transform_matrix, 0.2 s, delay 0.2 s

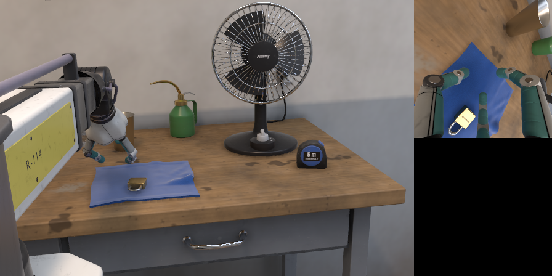R 765 -118 67, 61 -11 -78, 20 -94 28, 58, tips 0 -37 147, 31 18 147, -32 19 147. Camera -354 -179 424, 95 -14 -29, -15 -99 -3
matrix: 0.766 0.201 0.611 0.765 0.331 -0.937 -0.107 -0.118 0.551 0.285 -0.784 0.067; gripper: 0.058; thumb: 0.000 -0.037 0.147; index: 0.031 0.018 0.147; middle: -0.032 0.019 0.147

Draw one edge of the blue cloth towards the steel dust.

matrix: 0.764 0.209 0.610 0.787 0.328 -0.941 -0.088 -0.101 0.556 0.267 -0.787 0.067; gripper: 0.059; thumb: 0.000 -0.037 0.146; index: 0.032 0.019 0.146; middle: -0.033 0.019 0.147
